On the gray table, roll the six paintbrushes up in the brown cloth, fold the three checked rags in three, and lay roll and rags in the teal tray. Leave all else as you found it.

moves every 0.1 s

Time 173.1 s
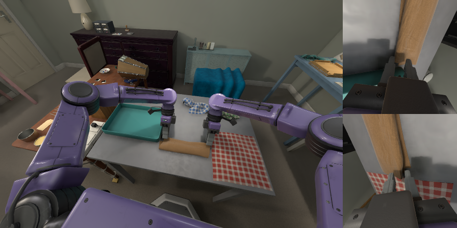C549 R551637322492588453515548587023e597556283 L494637332492588453486452413024e430559319

R501480507507500499503 L502479507507500499503
R500478505510500498500e510484489 L502478505510500498500
R501479503512500498503 L501479503512500498500
R500481501512500498500 L501481501512500498500
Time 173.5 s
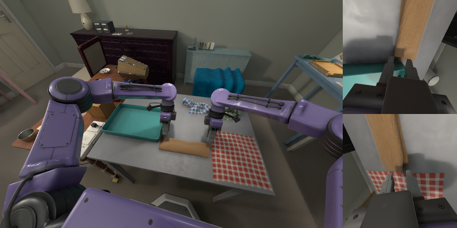C549 R551630324494593464516537592029e600551280 L494630334494593464485464408027e427554317

R500483501511500498500 L500484500510500498503
R500487500508500499500 L500487500508500498500
R500491501506500499500 L500491501506500499500
R500495500 L500494501
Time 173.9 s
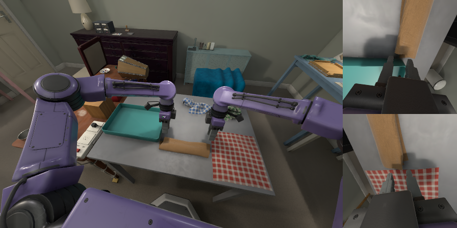C549 R551626324495596473516528595029e603546276 L494626334496596473484473405030e423550315

L500498500
hold
hold
hold
R503499497501501500500 L504499497501500500500
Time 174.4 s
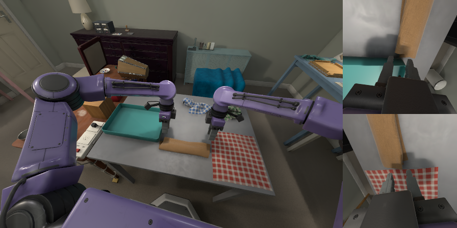C549 R551625324495596474516526595029e603546276 L494625334496596474484474405030e423549315

R506498494 L508498494
R511497489502501500500 L514496490502501499500
R515496486503500499500 L519495486503501499500
R519494481504500499500 L525494482504501499500e514494501
